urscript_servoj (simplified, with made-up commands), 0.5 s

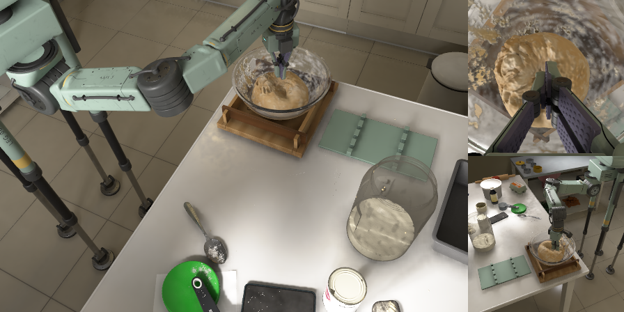R joints -9 105 -87 75 103 -97 123, 626 444 123, 0 0 -100, 60 80 0, 0. Torso joints 587. Base. Camera 1069 -302 912, -39 45 -81, 81 58 -6
servoj([-0.1634, 1.8243, -1.5150, 1.3078, 1.8002, -1.6878, 2.1403])
rq_move(255)
set_torso([0.587])
set_base([0.000, 0.000, 0.0000])

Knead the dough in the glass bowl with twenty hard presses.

servoj([-0.1541, 1.7572, -1.5690, 1.3483, 1.7507, -1.6142, 2.1551])
set_base([0.000, 0.000, 0.0004])
